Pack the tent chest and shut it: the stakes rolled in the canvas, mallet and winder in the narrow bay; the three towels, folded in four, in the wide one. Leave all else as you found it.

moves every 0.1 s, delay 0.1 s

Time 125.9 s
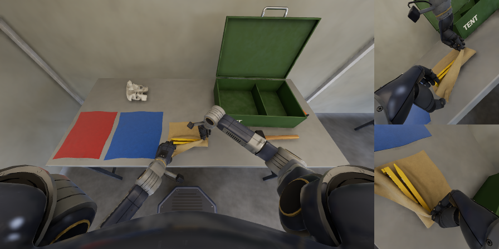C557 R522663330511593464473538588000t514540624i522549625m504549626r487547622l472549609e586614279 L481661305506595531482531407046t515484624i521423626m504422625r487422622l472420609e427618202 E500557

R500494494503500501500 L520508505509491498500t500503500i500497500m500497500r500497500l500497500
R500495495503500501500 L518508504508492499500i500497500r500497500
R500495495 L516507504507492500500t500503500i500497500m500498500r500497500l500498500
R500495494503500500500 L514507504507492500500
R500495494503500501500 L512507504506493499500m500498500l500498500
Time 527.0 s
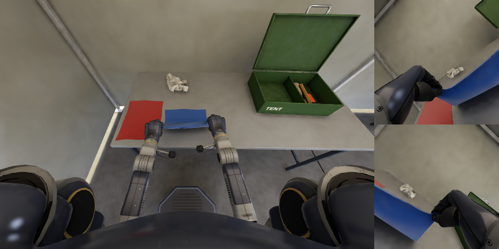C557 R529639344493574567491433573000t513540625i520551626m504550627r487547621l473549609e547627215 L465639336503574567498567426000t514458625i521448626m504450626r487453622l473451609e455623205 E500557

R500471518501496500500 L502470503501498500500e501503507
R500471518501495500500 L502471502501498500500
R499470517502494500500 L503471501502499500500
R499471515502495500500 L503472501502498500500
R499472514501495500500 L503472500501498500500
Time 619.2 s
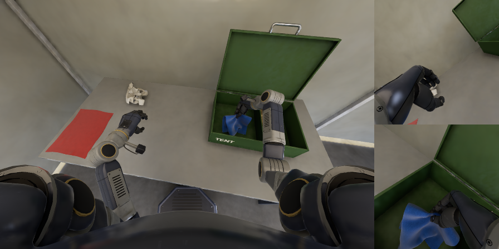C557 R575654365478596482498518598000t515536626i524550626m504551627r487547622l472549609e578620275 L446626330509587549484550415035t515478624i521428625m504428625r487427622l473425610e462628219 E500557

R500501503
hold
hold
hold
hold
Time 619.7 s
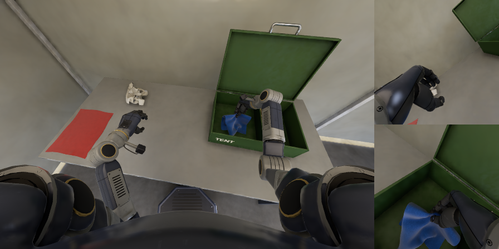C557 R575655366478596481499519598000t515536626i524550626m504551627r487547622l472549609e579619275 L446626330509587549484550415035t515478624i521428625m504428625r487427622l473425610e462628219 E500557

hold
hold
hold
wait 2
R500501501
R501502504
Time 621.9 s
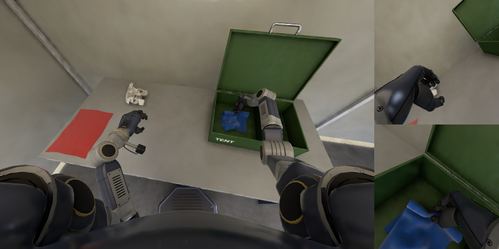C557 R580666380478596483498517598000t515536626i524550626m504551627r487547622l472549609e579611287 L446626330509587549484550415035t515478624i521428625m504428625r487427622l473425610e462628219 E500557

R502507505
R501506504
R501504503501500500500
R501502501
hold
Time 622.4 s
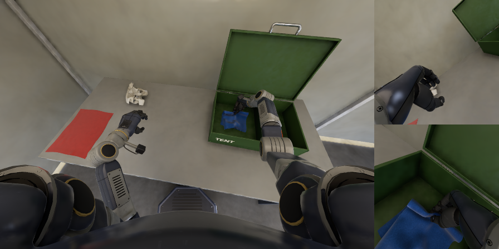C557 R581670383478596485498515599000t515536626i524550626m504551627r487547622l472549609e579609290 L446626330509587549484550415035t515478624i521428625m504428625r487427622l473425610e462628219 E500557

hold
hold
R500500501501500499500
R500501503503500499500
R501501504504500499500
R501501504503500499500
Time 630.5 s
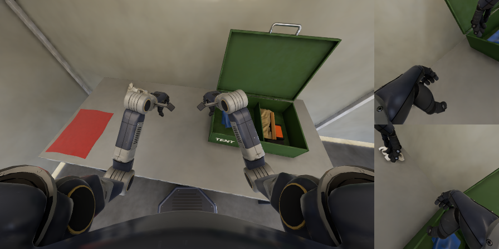C557 R526626354497599513477486596061t515509624i522585625m504585625r487586622l473588610e567626270 L469626354503599514478514403062t515492624i521415625m504415625r487414622l472412609e434628267 E500557

B495516498
B494521497
B492527496
B490532496
B489536496
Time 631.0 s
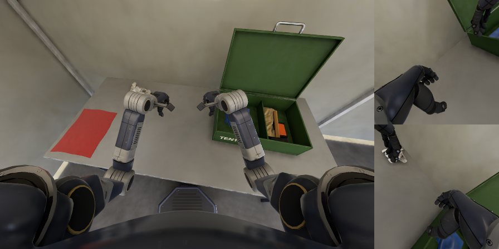C557 R526626354497599513477486596061t515509624i522585625m504585625r487586622l473588610e565626269 L469626354503599514478514403062t515492624i521415625m504414625r487414622l472412609e433628266 E500557

B488540495
B486545494
B485549493
R498499498 B484553493
B483556493
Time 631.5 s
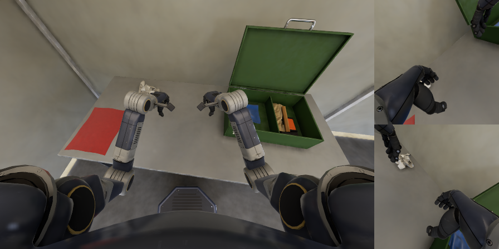C557 R526626354497599514477486596061t515509624i522585625m504585625r487586622l473588610e564626268 L469626354503599514478514403062t515492624i521415625m504414625r487414622l472412609e432628266 E500557

B482560492
B482562492
B481565491
B480567491
B479568491
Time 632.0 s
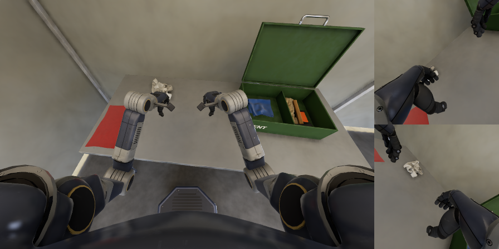C557 R526626354497599513477486596061t515509624i522585625m504585625r487586622l473588610e563626268 L469626354503599514478514403062t515492624i521415625m504414625r487414622l472412609e431628266 E500557

B479569491
B479570491
B479571491
B479570491
B479570490
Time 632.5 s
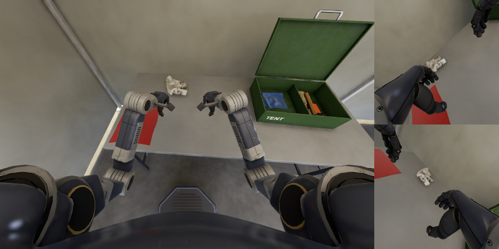C557 R526626354497599514477486596061t515509624i522585625m504585625r487586622l473588610e567626270 L469626354503599514478514403062t515492624i521415625m504414625r487414622l472412609e435628267 E500557

B480569491
B480568491
B480566491
B481564491
B482561492
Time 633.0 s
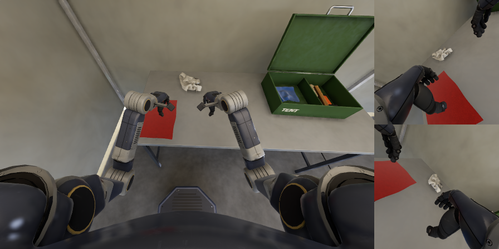C557 R526626354497599514477486596061t515509624i522585625m504585625r487586622l473588610e564626268 L469626354503599514478514403062t515492624i521415625m504414625r487414622l472412609e432628266 E500557

B482558493
B483555493
B485552493
B486548493
B487544494
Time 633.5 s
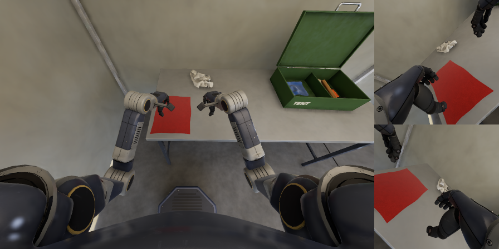C557 R526626355497599514477486596061t515509624i522585625m504585625r487586622l473588610e565626269 L469626354503599514478514403062t515492624i521415625m504414625r487414622l472412609e433628267 E500557

B488539495
B489534496
B491530496
B493525497
B494519497
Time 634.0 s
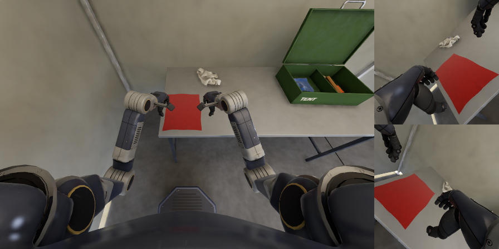C557 R526626355497599514477486596061t515509624i522585625m504585625r487586622l473588610e567626270 L469626354503599514478514403062t515492624i521415625m504414625r487414622l472412609e434628267 E500557

B495514498
B497509499
hold
hold
hold
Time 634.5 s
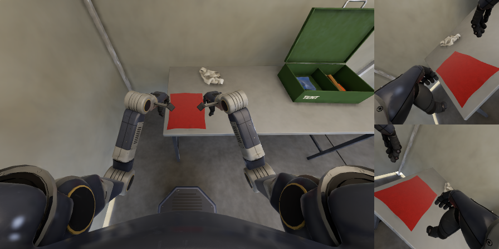C557 R527626355497599514477486596061t515509624i522585625m504585625r487586622l473588610e568626270 L469626354503599514478514403062t515492624i521415625m504414625r487414622l472412609e436628267 E500557

R501501499 L501501499
R499505498e500506501 L499505498e500506501
R499511498e500512501 L499511498e500512501
R499517499e500517501 L500517499e500517501
R500522500e500520499 L500522500e500520499
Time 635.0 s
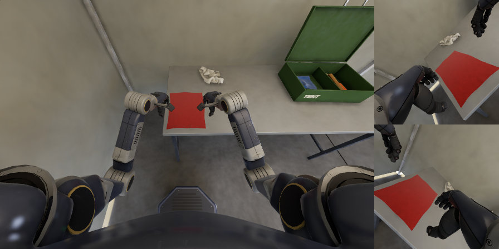C557 R526626354497599514477486596061t515509624i522585625m504585625r487586622l473588610e567627269 L469626354503599514479514403062t515492624i521415625m504414625r487414622l472412609e435629267 E500557

R501526499e499522497 L500526499e501522497
R501523499e499522498 L500523499e500521498
R500520499e500520500 L500520499e500520501
R499519499e501520501 L500519499e500520501
R500520499e500520501 L500520499e500520501
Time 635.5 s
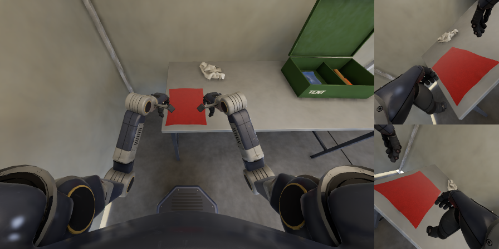C557 R526628354497599514477486596061t515509624i522585625m504585625r487586622l473588610e567628268 L469628354503599514478514403062t515492624i521415625m504414625r487414622l472412609e435629266 E500557

R500518499e500520502 L500519499e499520502
R500520499e500520501 L500520499e500520501
R500519499e501520501 L500518499e500520501
R500520499e501520501 L500519499e500520501
R500519499e500520501 L500520499e500520501
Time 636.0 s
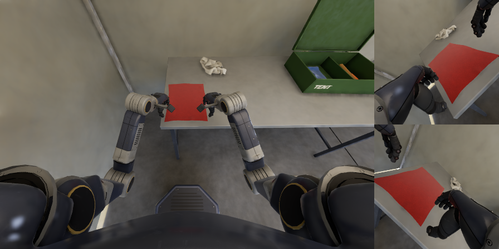C557 R526628354497599514477486596061t515509624i522585625m504585625r487586622l473588610e567628269 L469628354503599514478514403062t515492624i521415625m504414625r487414622l472412609e435629266 E500557

R500519499e500520501 L500520499e500520501
R500519499e500520501 L500519499e499520501
R500519499e501520501 L500518499e499520502
R500515499e502519504 L500515499e499519504
R500508499e502513505 L500509499e499514505
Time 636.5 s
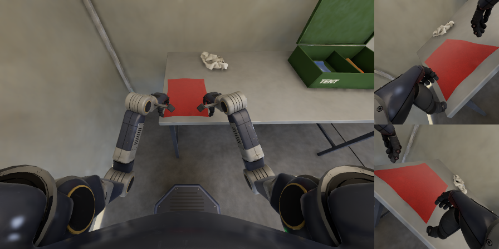C557 R526628354497599514477486596061t515509624i522585625m504585625r487586622l473588610e567627269 L469628354503599514479514403062t515492624i521415625m504414625r487414622l472412609e435629266 E500557

hold
R500500499
hold
hold
hold
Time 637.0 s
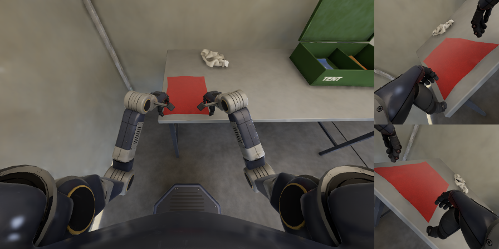C557 R526626354497599514477486596061t515509624i522585625m504585625r487586622l473588610e567626270 L469626354503599514478514403062t515492624i521415625m504414625r487414622l472412609e435628267 E500557

R500503500498500500500 L500503500498500500500
R500506500496500499500 L500507500496500501500
R500509501495500499500 L500510500495500501500
R499511501495499499500 L501511500495500501500
R499512501494499499500 L501511500494499502500
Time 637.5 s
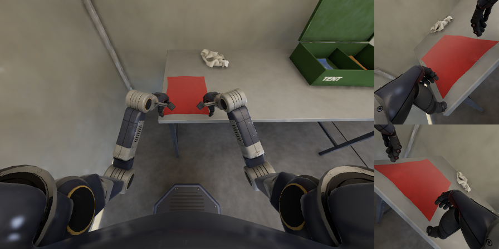C557 R526629355498600509477491597061t515509624i522585625m504585625r487586622l473588610e567625271 L469629354502600509478509403062t515492624i521415625m504414625r487414622l472412609e435627268 E500557

R500512501494500499500t500499500m500501500l500501500 L501512500494499502500
R500511500495500499500 L500511500495500501500
R500511499496500499500i499501500r500501500 L500510499496500500500t500501500i500499500m500499500r501499500l500499500
R500509499497500499500t500499500m500501500 L500508499497500500500
R500508499498500499500 L500507499498500501500
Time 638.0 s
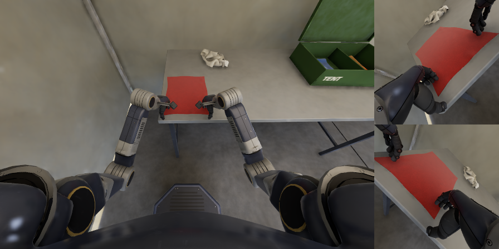C557 R526636355500600498476502597062t515508624i521585625m504586625r487586622l473589609e567624274 L469636354500600498479498402062t515492624i521415625m504414625r487414622l472411609e435626271 E500557

R500506499l500501500 L500505499
R500504499 L500504499
R500503497501500500500 L500504496501500499500
R500503494503500501500 L500504494503500499500
R500504491505500502500 L500505491505500499500
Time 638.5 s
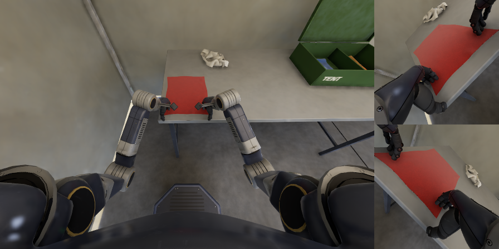C557 R526638355501600498476502597064t515508624i521586625m504587625r487587622l473588609e567626271 L469638354500600499479499402064t515492624i521414625m504413625r488414622l472411609e436627268 E500557

R500505489507500502500 L500505489506500499500
R501505488508500502500m501499501 L500506488508500498500
R501505489509500502500m501498501l499500500 L500506489509500498500m501503500
R500506490510500502500 L499507489510500498500
R500506490512500503500m500496501r500499500 L500507490511501497500l500501500
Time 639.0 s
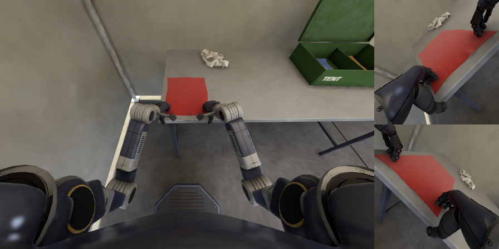C557 R526640350497599514476485596064t515508624i521586625m504588625r487587622l473588610e562631254 L469639350503599515479515403064t515492624i521414625m504412625r488414622l472411609e440632251 E500557

R500507490513500503500l500501499 L500507490512500497500
R500507490513500503500t500501500i500499500m500496500l500501499 L500507490513500497500t500499500i500501500r500501500
R500506490512500503500l501499500 L500507490513500497500m499504500
R500506491512500503500l499502499 L500506491512500497500i500502500l500501500
R500505492512500503500m500496499 L500506491512500497500t500495500i500503500m500501500r500505500l500505500
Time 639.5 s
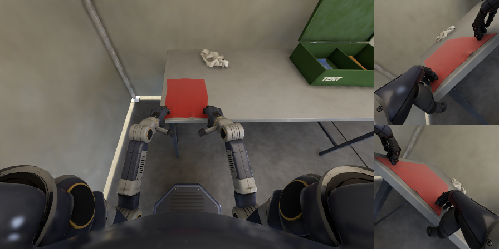C557 R526642347491592538478461589063t515508624i521585625m504587626r487586622l474583611e548632231 L470642346509592538480539410063t515492624i521414625m504413625r488414622l472412609e450632230 E500557

R501505491513500503500t500502500i500499500m500499499r500498500l499504498 L500506491513500497500t500499500i500502500m500503500r500501500l500501500
R501505491513500503500m500497500r500499500 L500506491513500497500t500496500i500503500m500501500r500505500l500504500
R500505491513500503500m500499500r500497500l499503498 L500506491513500497500t500501500i500502500m500503500r500499500l500498500
R500504492512500503500m500498500r500499500 L500505491512500498500
R501504493511500503500m500499500 L500505492510499498500
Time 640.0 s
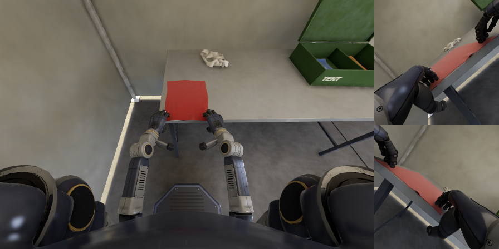C557 R526644344486581557480442579059t515510624i521584625m504584625r487584622l474583611e542628218 L470644343513581557483559421058t515489624i521416625m504415625r488418622l472416609e454628217 E500557

R500503494508500502500 L500504494508499498500
R501503496506501502500 L499504496506500499500
Lm500502500
R500501499501500500500 L499501499501500500500i499502500
L499501499
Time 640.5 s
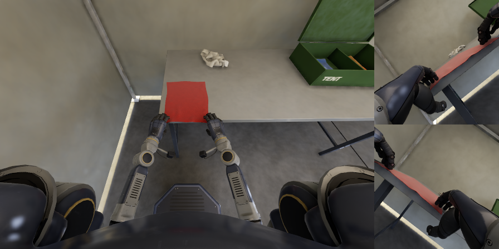C557 R526645342483572567483431570059t515510624i521584625m504584625r487584622l473583611e551627213 L470645341515572568485569430059t515490624i521415625m504415625r488416622l472414609e445626212 E500557

Li499503500
hold
Ri501498500m500498500l499503498 Lt500499500i500502500m500501500r500502500l501502500
R498498501 L502499501500500500500i500503500m500502500r499500500l501501500
R495496502501500500500t500501500i500499500m500499500r500499500l499504498 L504498502501500500500i501501500m500501500r500502500l500502500
R494495504i500499500m500498500l499503499 L505496503i501502500m500502500r500499500l500499500
